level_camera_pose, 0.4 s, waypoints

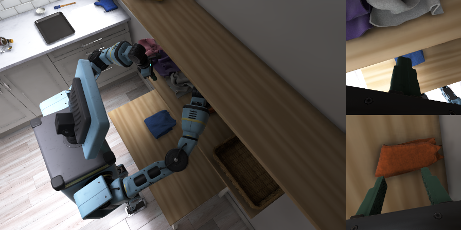R 168 996 632, 26 93 27, 81 -36 46, 55. L -115 981 808, 33 94 2, 5 1 -100, 0. Base. Camera 2236, -1 87 50, 100 1 0
R542749408526593527581464546055 L471745452533594502505501400000 B500500500

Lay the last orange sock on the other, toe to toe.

R536751404514597520585478549055
